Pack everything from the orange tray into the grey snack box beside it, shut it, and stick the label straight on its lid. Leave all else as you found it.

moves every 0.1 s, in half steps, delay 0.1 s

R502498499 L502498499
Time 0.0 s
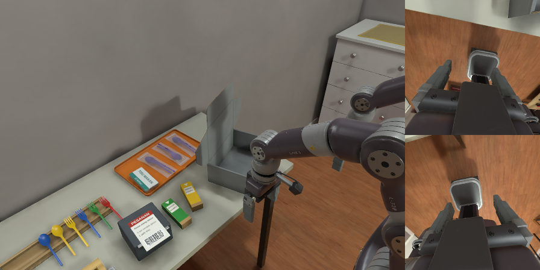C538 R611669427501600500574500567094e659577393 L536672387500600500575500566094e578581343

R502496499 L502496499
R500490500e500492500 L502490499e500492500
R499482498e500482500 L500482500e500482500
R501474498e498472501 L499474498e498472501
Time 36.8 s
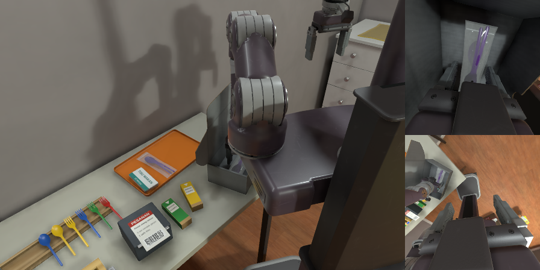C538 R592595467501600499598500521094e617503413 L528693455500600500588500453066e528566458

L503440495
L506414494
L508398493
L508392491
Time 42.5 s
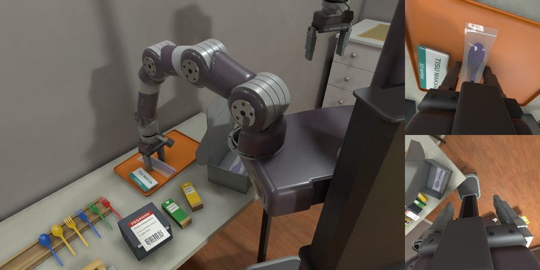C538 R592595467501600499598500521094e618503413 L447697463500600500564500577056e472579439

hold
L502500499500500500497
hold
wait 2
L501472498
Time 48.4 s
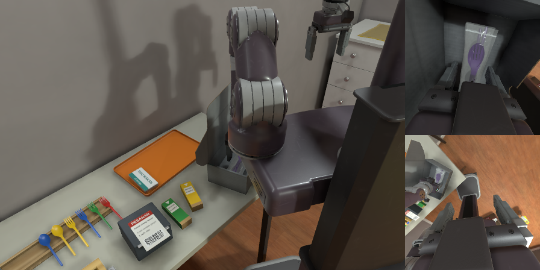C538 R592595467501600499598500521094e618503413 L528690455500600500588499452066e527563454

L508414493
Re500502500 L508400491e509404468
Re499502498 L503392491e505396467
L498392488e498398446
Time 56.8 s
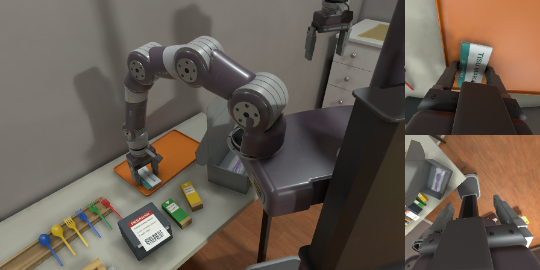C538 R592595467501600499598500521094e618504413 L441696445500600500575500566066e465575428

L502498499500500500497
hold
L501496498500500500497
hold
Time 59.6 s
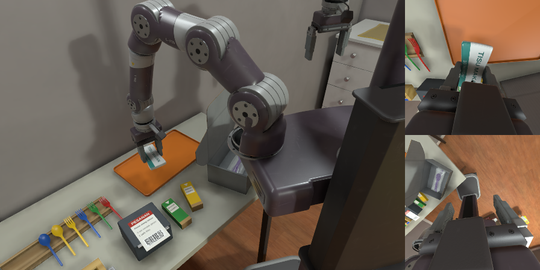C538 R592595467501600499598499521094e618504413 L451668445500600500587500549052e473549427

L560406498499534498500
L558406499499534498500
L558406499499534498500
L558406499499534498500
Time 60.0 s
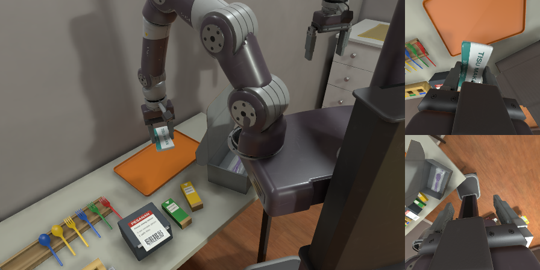C538 R592595467501600499598499521094e618504413 L464646445500600500597500523052e489527422

L559406501499534498500
L561406500499534498500
L565408499499534498500
L568414498499534498500
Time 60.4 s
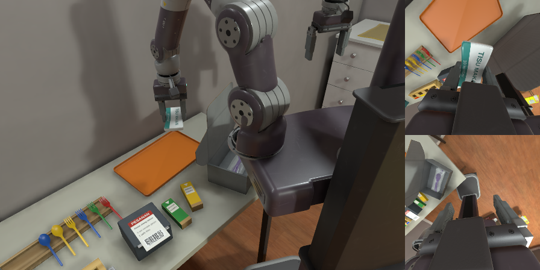C538 R592595467501600499598499521094e618504413 L477626445499600500600501499052e505513413

L578426495499536498500
L588440494499534498500
L598458493499532498500
L606474491499530498500
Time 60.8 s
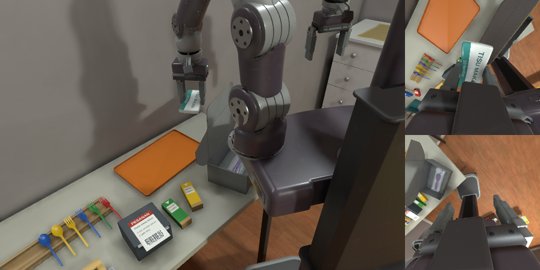C538 R592595467501600499598499521094e618504413 L495613444499600500597501475052e520506402

L608492490499528498500
L604512491499526498500
L596536498499522498500
L583558506501516496500
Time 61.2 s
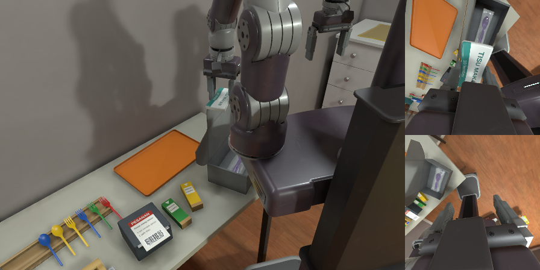C538 R592595467501600499598500521094e618504413 L516616443498600500590501457052e526506398

L565578514501512496500
L545592518
L532600522
L524602522
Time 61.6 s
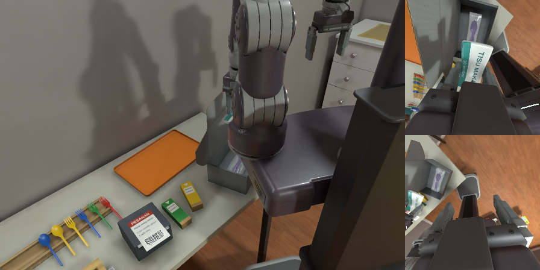C538 R592595467501600499598500521094e618504413 L526632446500600499588500453052e527511412

L522602523
L520602523
L517602522
L513598521
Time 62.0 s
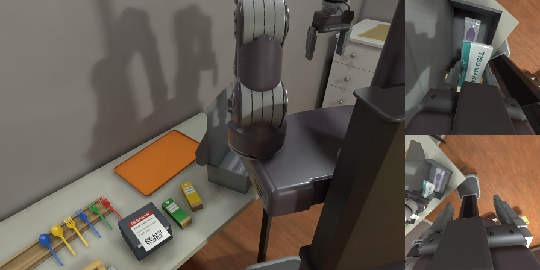C538 R592595467501600499598500521094e618504413 L531657451500600499588499453052e530531439

L505582515e507578558
Re499496502 L495562510e498558549
L493534504
hold
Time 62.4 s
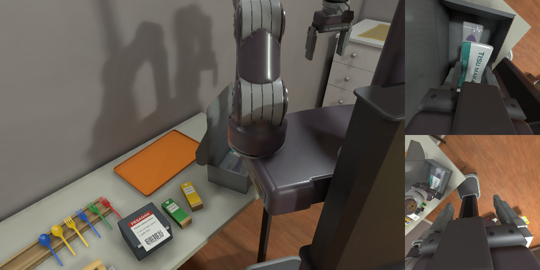C538 R592595467501600499598500521094e618503413 L531671454500600500588500453052e530543449

hold
L501498498
hold
hold
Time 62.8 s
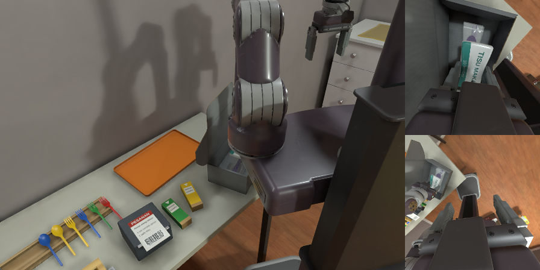C538 R592595467501600499598500521094e618503413 L531671454501600500588500453052e530544449

hold
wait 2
L499500498
hold
hold
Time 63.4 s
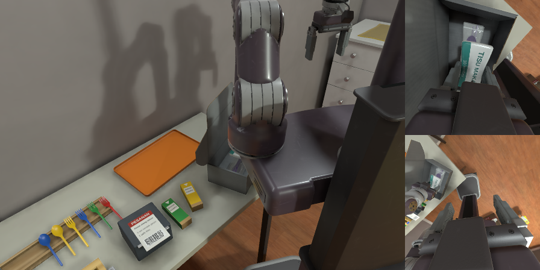C538 R592595467501600499598500521094e618503413 L531671454501600500588500453052e530544449

hold
L494522502
L489544504
L489550504
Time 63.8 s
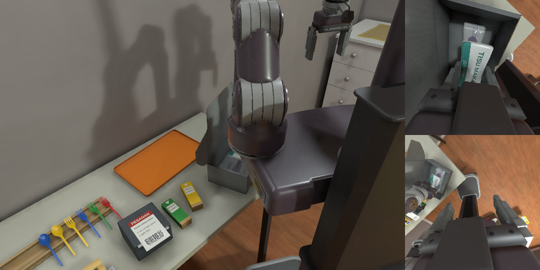C538 R592595467501600499598500521094e618503413 L530676454501600500588499453052e529549451

L492546502
L496540499
L499534498501500502521
L499520498
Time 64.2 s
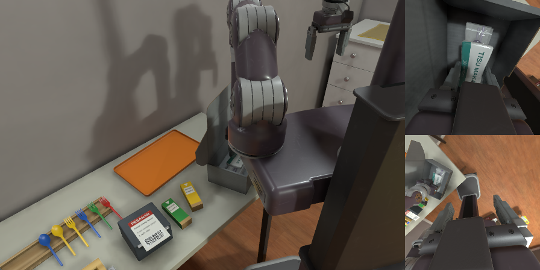C538 R592595467501600499598500521094e618503413 L528685455500600500588500453067e528558454

hold
hold
hold
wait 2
L503474497
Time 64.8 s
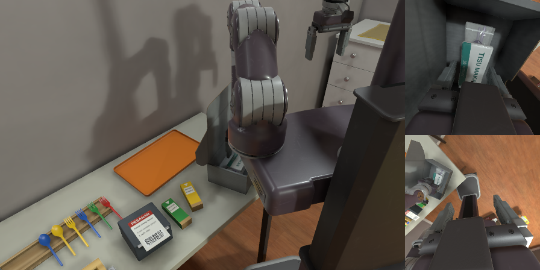C538 R592595467501600499598500521094e618503413 L528686455500600500588500453073e528559455

L507450496
L516432491
L524426484
L530438480
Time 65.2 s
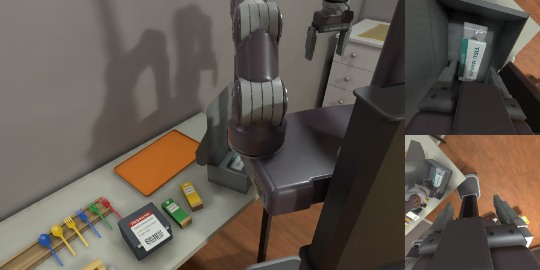C538 R592595467501600499598500521094e618503413 L531673454500600500588500453073e531546449

L530460482
L519480488
hold
L499498498
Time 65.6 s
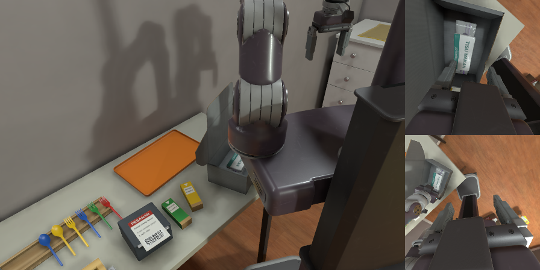C538 R592595467501600499598500521094e617503413 L536668451500600500588500453073e535541446

hold
hold
B499499503
B498495511
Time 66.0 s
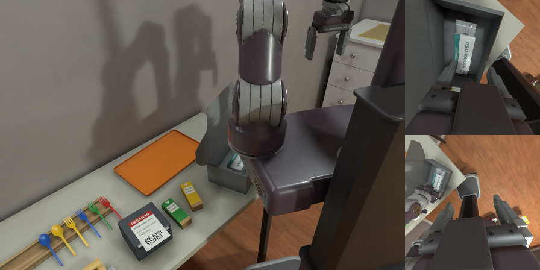C538 R592595467501600499598500521094e618503413 L535668451500600500588500453073e535541446

B496489522
B494484532
B492479542
B490474552
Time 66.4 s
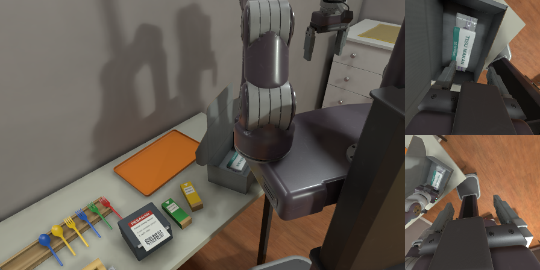C538 R591595467501600499596499528094e620503415 L535668447500600500591500459073e535541443

B488470560
B488467567
B487464573
B487462577
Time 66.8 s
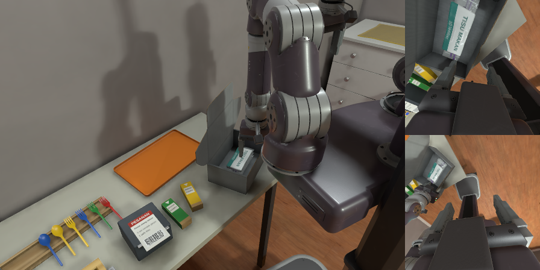C538 R589595466501600499589500546094e627503420 L538668437500600500597500477073e538541433

B486460580
B486460580
B486460580
B487462578
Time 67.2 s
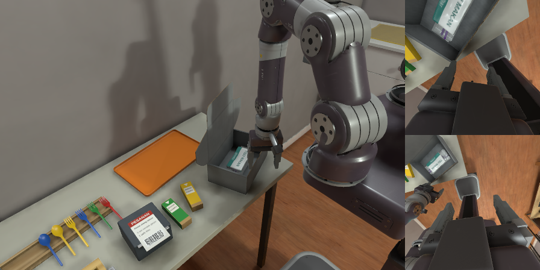C538 R587595465501600500574500567094e635503431 L546668423500600500600500503073e547541418

B487464574
B487466569
B488469563
B490473555
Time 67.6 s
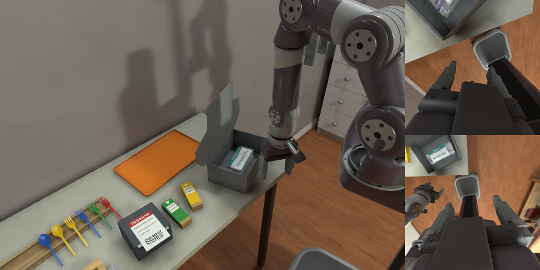C538 R585595464501600500558500581094e639503441 L553668414500600500597500524073e556541409

B492477546
B493482536
L498500499 B495487526
B497493515
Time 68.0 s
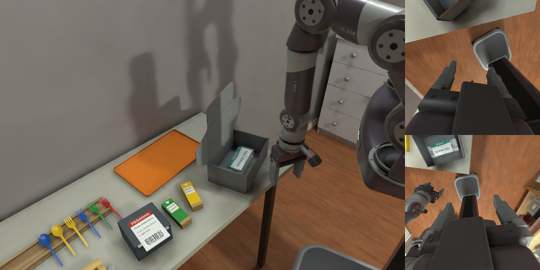C538 R584595463501600500549500587094e641503445 L558668410500600500594500534073e561541406

hold
hold
hold
hold
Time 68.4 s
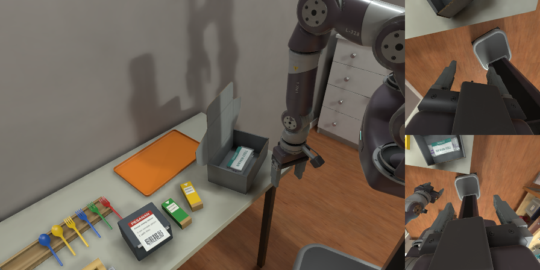C538 R583595462501600500548500588094e641503447 L558668409500600500593500536073e562541405

hold
R490510509501488502500 L480486502501508502500
R475522520499476504500 L454474506503518503500
R462530526500468506500 L430464509504526505500
